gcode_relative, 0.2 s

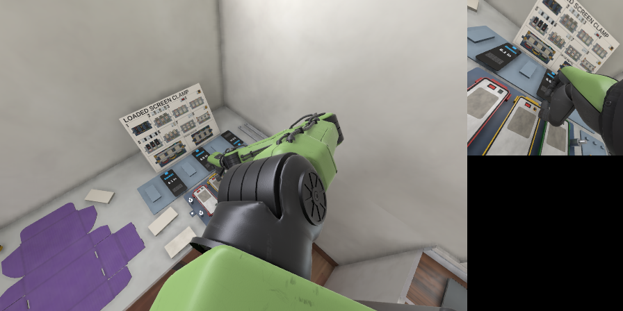R 318 -449 71, 6 -3 -100, 90 -43 7, 3, tips 17 34 106, 18 60 108, 6 44 74, -10 40 66. Base. Head -68 53. Camera 77 -69 765, 23 -56 -79, -93 -37 0

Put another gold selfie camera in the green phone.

G91 G1 X0.1 Y0.4 Z19.3 A0.0 B0.0 C0.0 S2.5
